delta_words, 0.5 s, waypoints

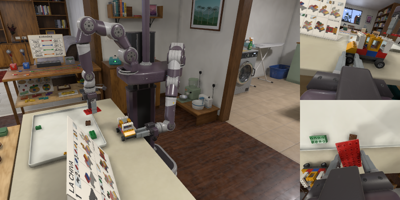R -362 548 1079, 0 100 0, -58 0 82, 63. L -74 639 944, -89 -1 -46, -46 1 89, 27. Base. Camera 662, 0 41 91, 100 -1 0

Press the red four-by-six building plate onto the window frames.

R right 107 up 17 near 71 ccw 51 tipright 1 close 10 L right 0 tipaway 0 close 27 B500500500
